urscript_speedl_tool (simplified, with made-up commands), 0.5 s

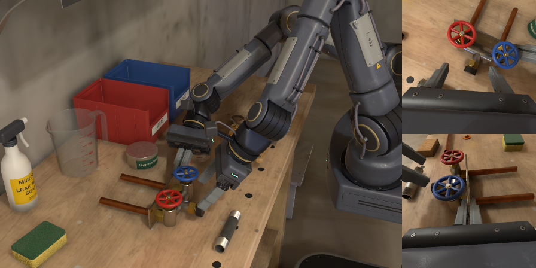R -54 660 933, -30 50 -81, -94 0 35, 4. L 9 628 820, -57 82 5, 1 -5 100, 78. Camera 706, 0 51 86, 100 0 0

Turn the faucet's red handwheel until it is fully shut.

right: speedl(in_tool([0.000, 0.000, 0.000, 0.00, 0.00, 0.00]), a=5)
right: rq_move(255)
left: speedl(in_tool([0.071, -0.010, -0.019, 0.40, -0.32, -1.20]), a=5)
left: rq_move(74)
